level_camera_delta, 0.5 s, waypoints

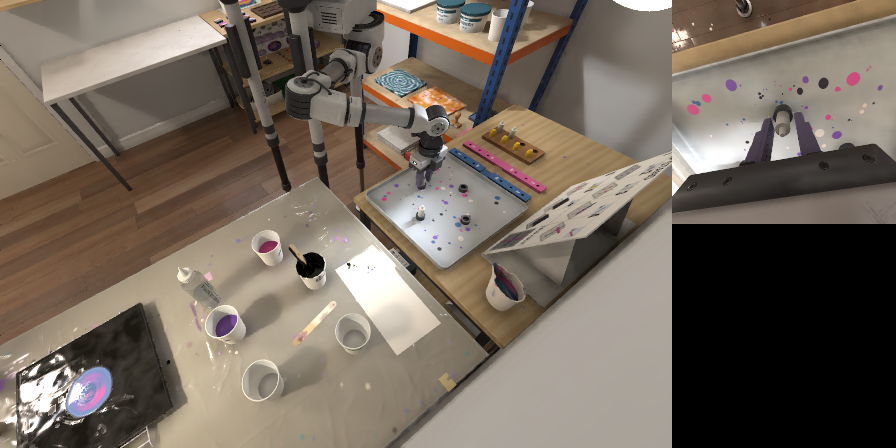R 223 735 723, -1 100 0, 83 1 56, 30. Base. Camera 774, -7 79 61, 100 9 0

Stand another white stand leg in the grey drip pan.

R515431509 B500500500
